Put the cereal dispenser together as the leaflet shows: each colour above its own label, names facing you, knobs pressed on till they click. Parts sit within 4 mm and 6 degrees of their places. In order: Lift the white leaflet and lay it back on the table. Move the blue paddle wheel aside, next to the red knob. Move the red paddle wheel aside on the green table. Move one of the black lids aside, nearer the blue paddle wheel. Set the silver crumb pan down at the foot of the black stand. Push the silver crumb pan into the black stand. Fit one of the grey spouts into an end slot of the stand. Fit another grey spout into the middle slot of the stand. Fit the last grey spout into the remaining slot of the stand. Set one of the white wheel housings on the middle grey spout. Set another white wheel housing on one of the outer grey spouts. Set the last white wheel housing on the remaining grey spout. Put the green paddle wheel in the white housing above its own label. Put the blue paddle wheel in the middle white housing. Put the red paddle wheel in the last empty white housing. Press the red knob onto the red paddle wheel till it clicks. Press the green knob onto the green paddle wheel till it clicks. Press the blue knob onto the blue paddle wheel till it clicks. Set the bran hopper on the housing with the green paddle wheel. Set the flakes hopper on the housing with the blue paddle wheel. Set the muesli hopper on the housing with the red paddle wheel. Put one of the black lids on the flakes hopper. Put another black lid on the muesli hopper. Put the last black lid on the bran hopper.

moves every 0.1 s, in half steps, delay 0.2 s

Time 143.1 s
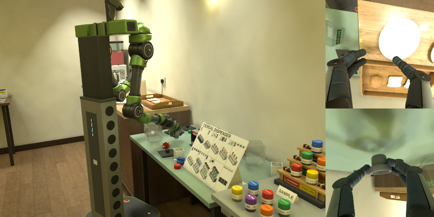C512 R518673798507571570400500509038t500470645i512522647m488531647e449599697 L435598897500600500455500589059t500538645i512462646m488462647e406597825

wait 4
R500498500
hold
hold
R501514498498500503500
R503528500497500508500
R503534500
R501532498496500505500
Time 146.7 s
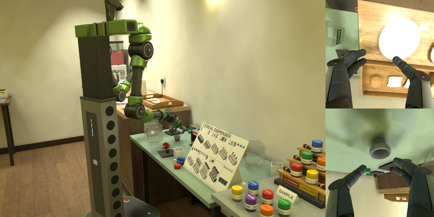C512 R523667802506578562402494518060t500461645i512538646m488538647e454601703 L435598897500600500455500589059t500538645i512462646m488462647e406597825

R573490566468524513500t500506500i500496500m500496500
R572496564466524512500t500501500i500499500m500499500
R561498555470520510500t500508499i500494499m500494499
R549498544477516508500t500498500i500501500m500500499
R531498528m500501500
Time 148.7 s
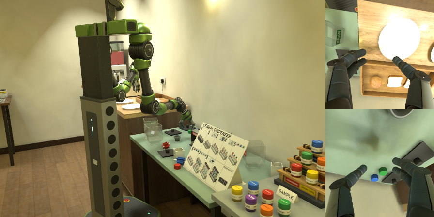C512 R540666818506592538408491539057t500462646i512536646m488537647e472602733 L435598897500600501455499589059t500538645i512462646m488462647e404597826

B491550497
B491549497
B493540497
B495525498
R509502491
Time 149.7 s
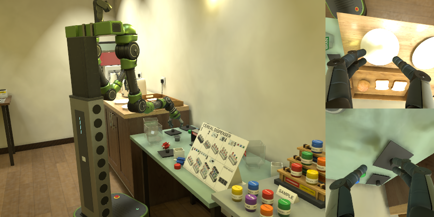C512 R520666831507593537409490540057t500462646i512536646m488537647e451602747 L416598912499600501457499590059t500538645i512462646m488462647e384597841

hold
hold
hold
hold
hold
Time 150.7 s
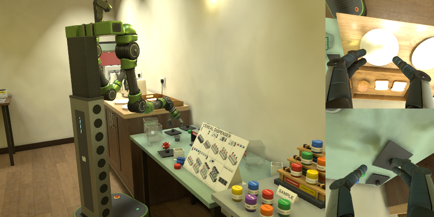C512 R519666832507593537409491540057t500462646i512536646m488537647e451602747 L414598913500600500456500590059t500538645i512462646m488462647e384597841

R503466404472514512500
R500462391469516512500
R498464387465518511500
R494470395464518509500
R492482405465518507500
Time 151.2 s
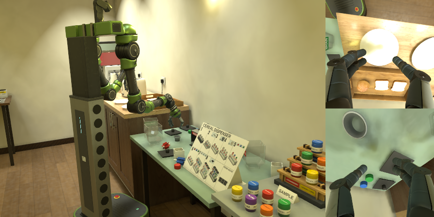C512 R519661816503597523413492548057t500462646i512536646m488537647e449603743 L414598913500600500456500590059t500538645i512462646m488462647e384597841

R491498427469514505500
R495514449476512502500
R497526470
R499530484492504501500
R497524493
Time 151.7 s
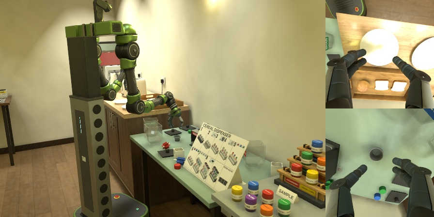C512 R518659801501600502418499557057t500462646i512536646m488537647e449603742 L414598913500600500456500590059t500538645i512462646m488462647e384597841

hold
hold
hold
hold
hold
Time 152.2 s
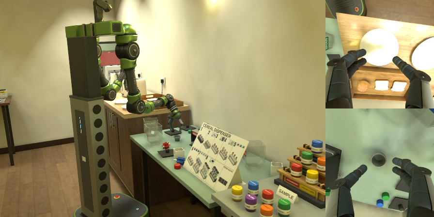C512 R518663800500600500419500558057t500462646i512536646m488537647e449603743 L414598913500600500456500590059t500538645i512462646m488462647e384597841

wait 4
R503512500
R507528500
R510544503
R509554501
R507552500
R504546498t500504500i500496500m500496500
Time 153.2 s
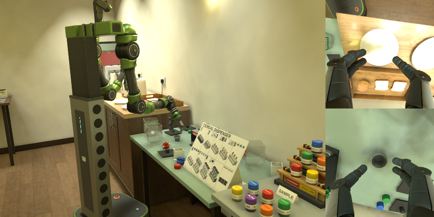C512 R519668800500600500419500558057t500462646i512536646m488537647e450602744 L414598913500600500456500590059t500538645i512462646m488462647e384597841

R501534498t500505500i500495500m500495500
R500522500t500505500i500495500m500495500
R498512499t500505500i500495500m500495500
Rt500505500i500495500m500495500
Rt500505500i500495500m500495500
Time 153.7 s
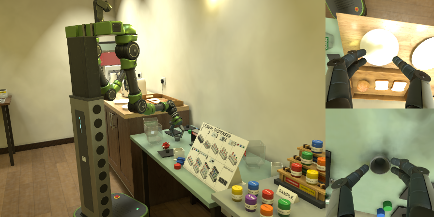C512 R520675800500600500419500558047t500467646i512532647m488532647e451602745 L414598913500600500456500590059t500538645i512462646m488462647e384597841

Rt500501500i500499500m500499500
Rt500509498i500494499m500494499
Rt500517495i500488497m500488497
R501496498t500523492i500483495m500483495
R501478498t500521493i500482495m500483495
R502454497500502500500i500481495m500482495
R509428487500506500500t500517495i500485497
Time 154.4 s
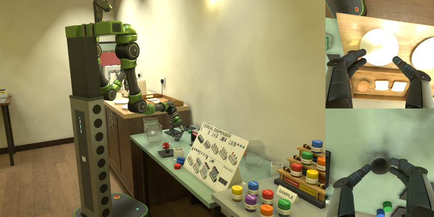C512 R520674800500600500419500558033t500476643i512527646m488526646e451602745 L414598913500600500456500590059t500538645i512462646m488462647e384597841

R525404479500510500500t500518494
R541392463499512502500
R556392454498514503500t500512497i500489497m500490498
R567396445498514503500t500507499i500491498m500492499
R562416448499514502500t500491508i500503504m500504505
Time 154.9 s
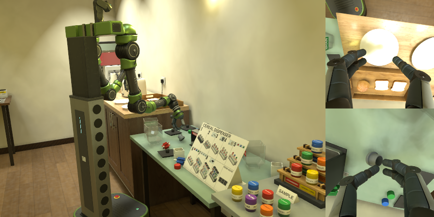C512 R525658796500600500422500563001t500493638i512512643m488511642e452602744 L414598913500600500456500590059t500538645i512462646m488462647e384597841

R541446463t500491508i500504505m500505505
R521472481t500493506i500503504m500503504
Rt500501501i500498501m500498501
Rt500505500i500495500m500496500
Rt500505500i500495500m500495500
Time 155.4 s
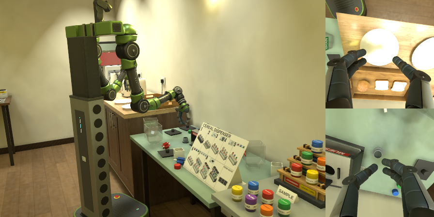C512 R533647790499600499426499567006t500488645i512511647m488512647e456601746 L414598913500600500456500590059t500538645i512462646m488462647e384597841

Rt500499500i500501500m500501500
R498502499501506496500t500487500i500512500m500511500
R497506500504512491500t500478500i500521500m500520500
R497510500506522485500t500473500i500526500m500526500
R496514502509530477500t500478500i500522500m500522500
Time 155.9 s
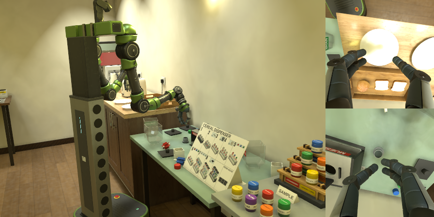C512 R533647790500600500428500569020t500480646i512518647m488518647e455602745 L414598913500600500456500590059t500538645i512462646m488462647e384597841

R494516501509536474500t500487500
R494518501508538471500
R494518501509538470500
R496518502509538470500
R496518502512536469500
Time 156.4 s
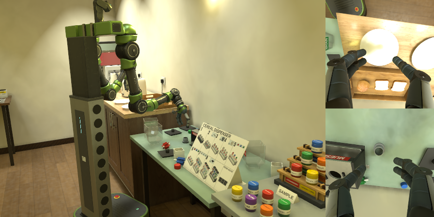C512 R533651790517599503445507583063t500459646i512539647m488539647e452602743 L414598913500600500456500590059t500538645i512462646m488462647e384597841

R496518499511536471500
R495520496511536471500
R498520496511536468500
R498518496512536467500
R499518494512536467500
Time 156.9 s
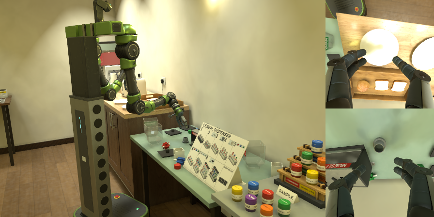C512 R533654790537593503469509595063t500459646i512540647m488540646e449603741 L414598913500600500456500590059t500538645i512462646m488462647e384597841

R499520492512534467500
R499518492512534467500
R499520492512532467500
R499518492513532465500
R497520493511528468500
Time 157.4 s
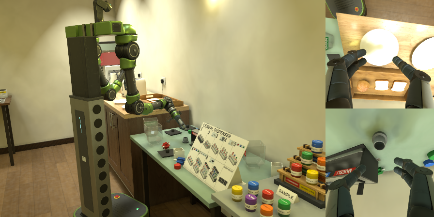C512 R533658789557582499493506600063t500459646i512540647m488540646e447603740 L414598913500600500456500590059t500538645i512462646m488462647e384597841

R496522495508524471500
R498526496507516480500
R498532499504510488500
R500530497
hold
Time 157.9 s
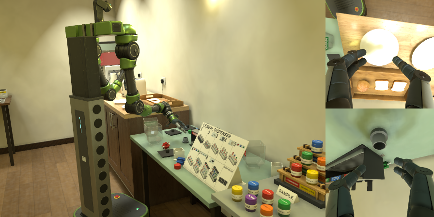C512 R533662788570571494509500600063t500459646i512540647m488540646e447603741 L414598913500600500456500590059t500538645i512462646m488462647e384597841

hold
hold
hold
R499524502
R498548503502500501500
R496566505
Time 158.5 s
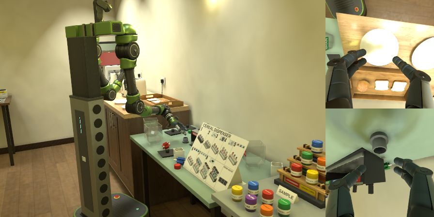C512 R533666788571571493510500600063t500459646i512540647m488540646e448603742 L414598913500600500456500590059t500538645i512462646m488462647e384597841

R498568503t500504500i500496500m500496500
R497552500t500505500i500495500m500495500
R498534499t500505500i500495500m500495500
Rt500505500i500495500m500495500
Rt500505500i500495500m500495500
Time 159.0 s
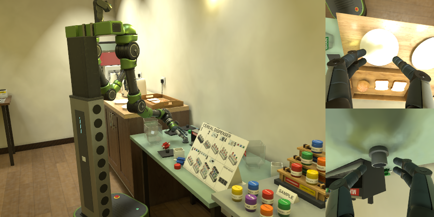C512 R533676789570571493510500600056t500463646i512536647m488536647e450602746 L414598913500600500456500590059t500538645i512462646m488462647e384597841

Rt500505500i500495500m500495500
Rt500505500i500495500m500495500
Rt500506500i500495500m500495500
Rt500506500i500495500m500495500
Rt500506500i500495500m500495500
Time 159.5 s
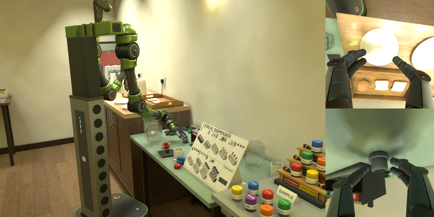C512 R533678789570571493510500600043t500470646i512530647m488530647e450602746 L414598913500600500456500590059t500538645i512462646m488462647e384597841

Rt500506500i500495500m500495500
R498496499t500501500i500495500m500499500
R500474497499498502500t500505498i500496499m500497499
R498452496495496506500t500513495i500490497m500490497
R496444492489492515500t500521492i500486495m500484495
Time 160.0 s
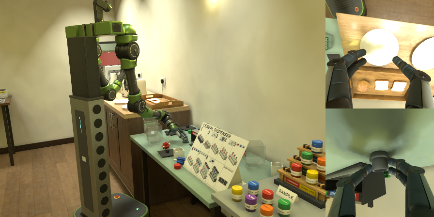C512 R533677789570571493510500600033t500475646i512524647m488526647e450602746 L414598913500600500456500590059t500538645i512462646m488462647e384597841

R495452489481486523500t500521492i500484495m500483495
R493466485475482531500m500482494
R492476484473480534500i500483494
R488482482473480534500
R487486481473480534500
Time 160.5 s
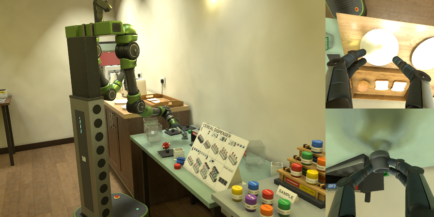C512 R532669788561579491501510599029t500478644i512524647m488525646e449602743 L414598913500600500456500590059t500538645i512462646m488462647e384597841

R486488478473478534500
R489490477471478533500
R489492475470478535500
R490494473471478533500
R491494471471478533500
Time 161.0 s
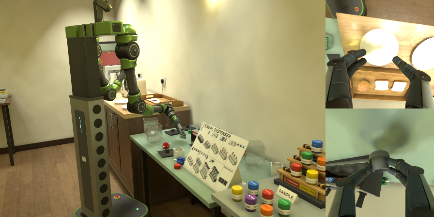C512 R530667784543588483483526595029t500478645i512524646m488525646e450602744 L414598913500600500456500590059t500538645i512462646m488462647e384597841

R492496470471476533500
R492496470473476534500
R492496470473476534500
R492498470473476534500
R492500470471476533500
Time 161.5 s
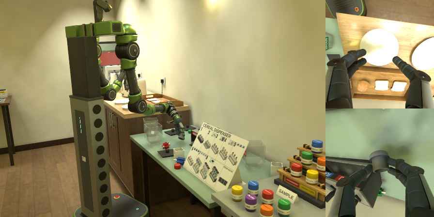C512 R528667778526592471462537584029t500478645i512524646m488525646e452602745 L414598913500600500456500590059t500538645i512462646m488462647e384597841

R493500468472476532500
R493500468472476532500
R493500468474476533500
R495500469474474533500
R495502469473474534500
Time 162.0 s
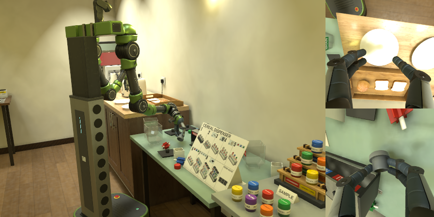C512 R526667772511590457440541569029t500478645i512524646m488525646e453602746 L414598913500600500456500590059t500538645i512462646m488462647e384597841

R495504469473474534500
R495504469473476534500
R495504469472476532500
R495502469474476533500
R495504472474474533500
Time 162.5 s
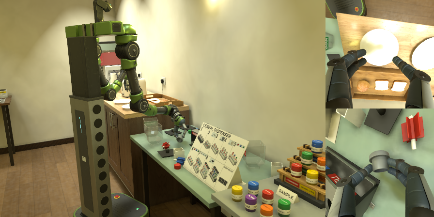C512 R525667766500582442421535550029t500478645i512524646m488525646e455601747 L414598913500600500456500590059t500538645i512462646m488462647e384597841

R497504473474474533500
R499506474474474533500
R500506476474476533500
R504508478474476536500
R506508482474476536500
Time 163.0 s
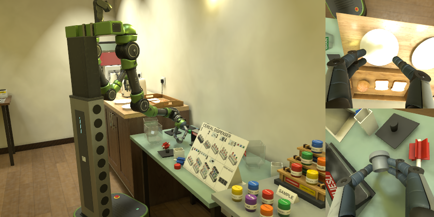C512 R524668761494570428408524530029t500478645i512524646m488525646e456601748 L414598913500600500456500590059t500538645i512462646m488462647e384597841

R507510483474476536500
R508514489479480532500
R507518490484484525500
R504528495490488517500
R502532497
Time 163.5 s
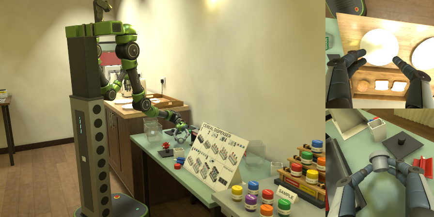C512 R526670757491555417401505513029t500478645i512524646m488525646e460600752 L414598913500600500456500590059t500538645i512462646m488462647e384597841

R500526497
hold
hold
hold
R498500499
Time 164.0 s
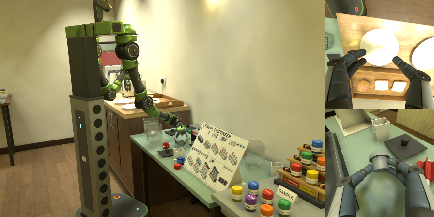C512 R526674757492551415400500509029t500478645i512524646m488525646e462599754 L414598913500600500456500590059t500538645i512462646m488462647e384597841

hold
R500502500500502500500
R503512500496506499500
R506526499491508499500t500519494i500483494
R506532499491508499500
R504530501
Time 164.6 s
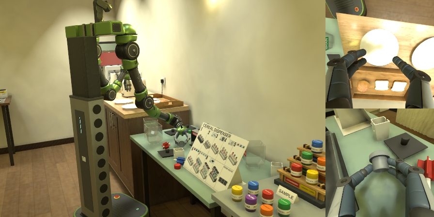C512 R526676757490550414401500511029t500478645i512524646m488525646e465597757 L414598913500600500456500590059t500538645i512462646m488462647e384597841

R501520498
hold
hold
hold
hold
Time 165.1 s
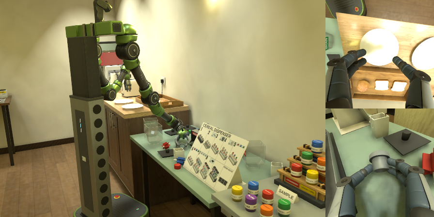C512 R527680757489548413401501514029t500477645i512524646m488525646e473593764 L414598913500600500456500590059t500538645i512462646m488462647e384597841

hold
Rt500515495i500487496m500487496
Rt500505499i500496499m500495499
Rt500499500i500501500m500501500
Rt500498500i500502500m500502500
Rt500497500i500503500m500503500
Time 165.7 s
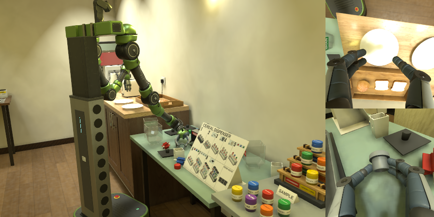C512 R527680757488548413401501514031t500476645i512525646m488526646e473593764 L414598913500600500456500590059t500538645i512462646m488462647e384597841

Rt500496500i500504500m500504500
Rt500487500i500512500m500512500
Rt500487500m500510500
R498498499
Rt500496500
R498494499
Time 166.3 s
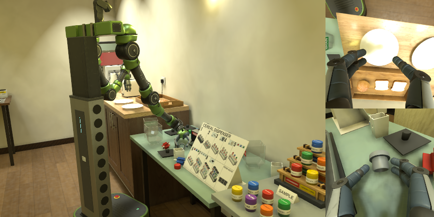C512 R527680757488548413401501514055t500463645i512536647m488536646e473593764 L414598913500600500456500590059t500538645i512462646m488462647e384597841

R500472500
R498446499
R496422499506500499500
R489410502511500498500
R480414508524500498500
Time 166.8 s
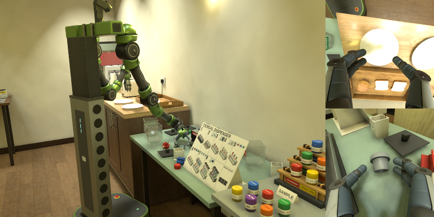C512 R527676757488548413401501514059t500461645i512538647m488538646e467596759 L414598913500600500456500590059t500538645i512462646m488462647e384597841

R471426516537498497500
R467440528546496498500
R467450538549494501500t500498500i500502500m500502500
R472458549549492501500
R476462557550492502500
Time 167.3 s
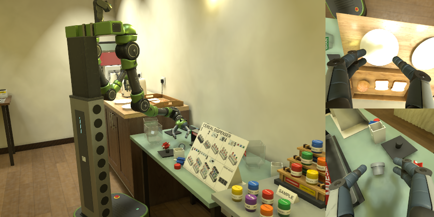C512 R523662761490565424401500513059t500461645i512538647m488538646e452602744 L414598913500600500456500590059t500538645i512462646m488462647e384597841

R480466562550490502500
R482470566552490503500
R484472570549488504500
R485474573551488505500
R485474575549488504500
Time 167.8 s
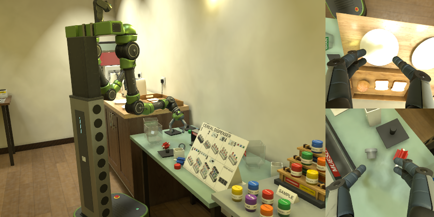C512 R519656773493586449400495505063t500459645i512539646m488539646e446603738 L414598913500600500456500590059t500538645i512462646m488462647e384597841

R485476575551488505500
R485476578552488503500
R484478577552488503500
R484478577552488503500
R485478578551488505500
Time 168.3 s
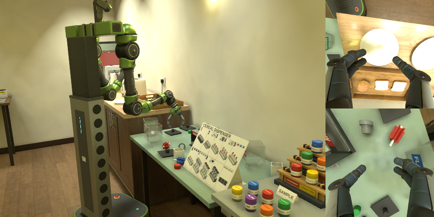C512 R516652790494598483400493494063t500459645i512539646m488539646e443603735 L414598913500600500456500590059t500538645i512462646m488462647e384597841

R485478578549488504500
R485478578550488502500
R485478578550488502500
R485478578552488503500
R485478578552488503500
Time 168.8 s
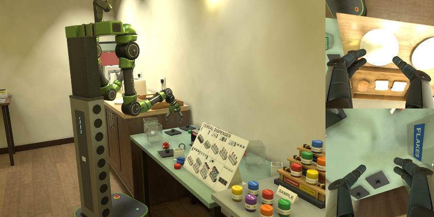C512 R513648806492598515401494484063t500459645i512539646m488539646e441603733 L414598913500600500456500590059t500538645i512462646m488462647e384597841

R485478575549488504500
R486482567545490503500
R487484555538492503500
R491490536
R494494518514498501500
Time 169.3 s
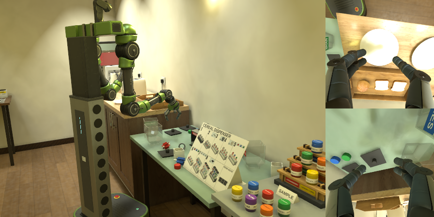C512 R511644820488590542403498476063t500459645i512539646m488539646e440603732 L414598913500600500456500590059t500538645i512462646m488462647e384597841

hold
hold
hold
hold
B500498496
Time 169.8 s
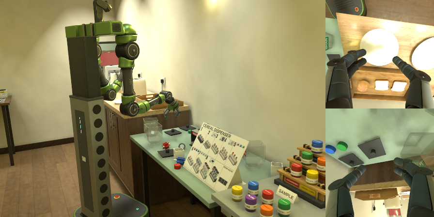C512 R510643824487586549403500475063t500459645i512539646m488539646e439603731 L414598913500600500456500590059t500538645i512462646m488462647e384597841

B498492484
B496484466
B494476450
B493470438
B492466432
B492466430
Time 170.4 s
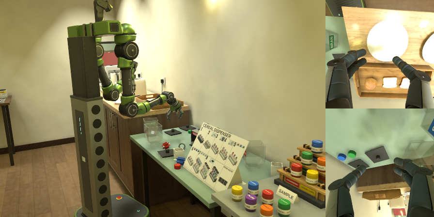C512 R520643805492586550401500485063t500459645i512539646m488539646e440603717 L433599903500600500466500594059t500538645i512462646m488462647e399597833

B493469436
B494475446
R496496505 B496482461
B498491478
hold
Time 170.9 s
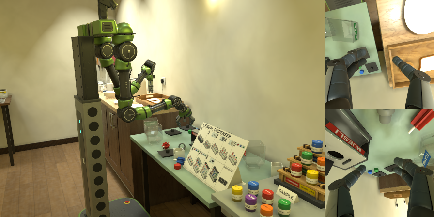C512 R535643757504586551400500508063t500459645i512539646m488539646e437603694 L474598873500600501489499599059t500538645i512462646m488462647e421597816

hold
hold
hold
hold
R498502493
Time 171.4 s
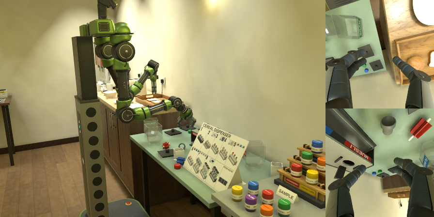C512 R535643756505586551400500510063t500459645i512539646m488539646e437603693 L476599873500600500490500600059t500538645i512462646m488462647e423597815

R486520492
R470544488
R453572481
R445590472
R452590472
